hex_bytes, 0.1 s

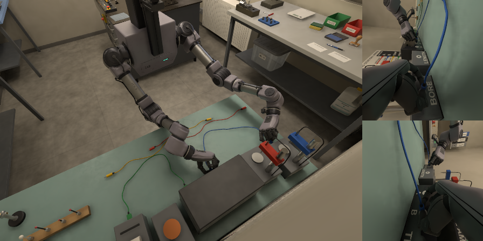R 109 777 307, 40 64 -66, 90 -15 40, 1, tips 15 35 108, 22 57 109, 5 45 63, -12 43 56, -28 40 51. L 415 777 456, 31 65 -69, 84 15 52, 1, tips 15 -35 108, 22 -57 109, 5 -45 62, -12 -43 56, -28 -40 51. Base. Camera 815, -4 78 62, 100 5 0

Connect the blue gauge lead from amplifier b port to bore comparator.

7E680A8117FA809802FFF80981C7EF8007E17E58008008008008008008008008007E77F28137F97F27F9FFF8087DF7F07FF8147EA800800800800800800800800800800800800
